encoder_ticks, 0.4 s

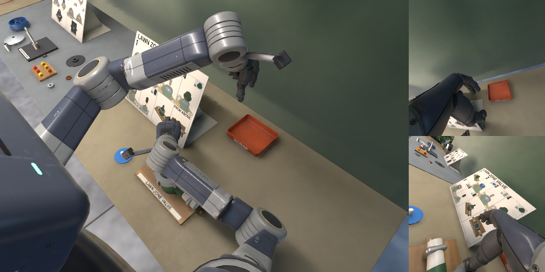R joints -3 45 -69 85 0 -63 53, 501 163 110, 29 15 -95, 83 45 33, 96, tips 15 -10 122, 21 107 123, 4 108 124, -13 109 121, -28 104 102. L joints -4 98 -67 65 52 -98 60, 569 -74 363, 0 0 -100, -100 0 0, 46, tips 15 -17 124, 24 -77 125, 7 -78 125, -10 -40 67, -21 -39 60. Torso joints 644. Base. Camera 57 -209 831, 56 28 -78, 41 -91 -4
2014,2562,1259,3019,2048,1331,2649,96,15,-10,122,21,107,123,4,108,124,-13,109,121,-28,104,102,1998,3160,1289,2787,2643,929,2732,46,15,-17,124,24,-77,125,7,-78,125,-10,-40,67,-21,-39,60,644,0,0,2048

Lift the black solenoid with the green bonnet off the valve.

1951,2545,1265,3038,1986,1252,2716,96,18,-10,123,21,107,123,4,108,124,-13,109,121,-28,106,102,1998,3161,1289,2788,2643,928,2734,46,15,-16,124,24,-77,125,7,-78,125,-10,-40,67,-21,-39,60,644,0,0,2048
